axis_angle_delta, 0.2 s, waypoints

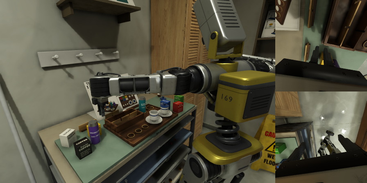R 289 -369 197, 0 0 -100, -81 -58 0, 110. L 396 518 109, -1 -1 -100, -90 -44 1, 16. Base. Camera -416 545 501, 90 -30 -31, -32 -95 -4

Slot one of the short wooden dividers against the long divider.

right position: 0.0 0.0 0.0
left position: 0.6 6.9 -0.9; rotation: 0.97 -0.23 -0.08 0.4
base: 0.0 0.0 0.0
